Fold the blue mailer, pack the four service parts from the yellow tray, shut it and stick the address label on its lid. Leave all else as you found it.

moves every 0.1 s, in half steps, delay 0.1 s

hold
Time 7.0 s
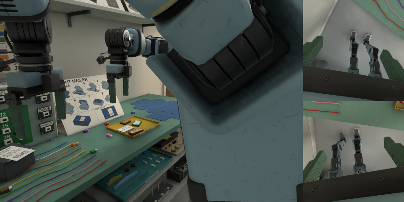C514 R469541443500600500525500597110e499495513 L438540365501600500524500597110e461443305

E498504
E493513
E491518
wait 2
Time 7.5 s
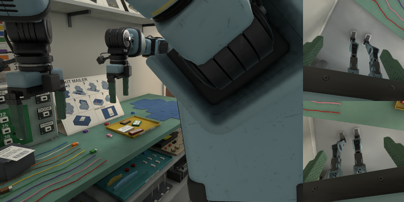C514 R469541443500600500525500597110e499495513 L438540365501600500524500597110e461443305

hold
hold
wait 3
E496499
E478497
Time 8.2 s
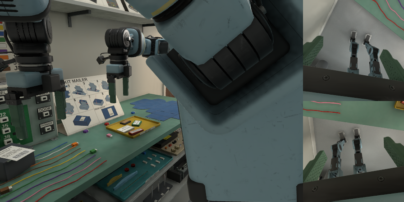C514 R469541443500600500525500597110e499495513 L438540365501600500524500597110e461443305

E448493
E415489
E386484
E368482
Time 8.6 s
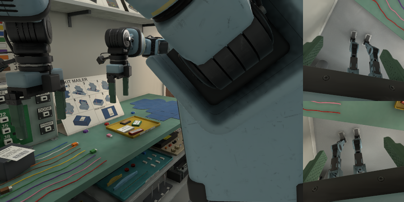C514 R469541443500600500525500597110e499495513 L438540365501600500524500597110e461443305

E362481
E371482
E394485
E428490
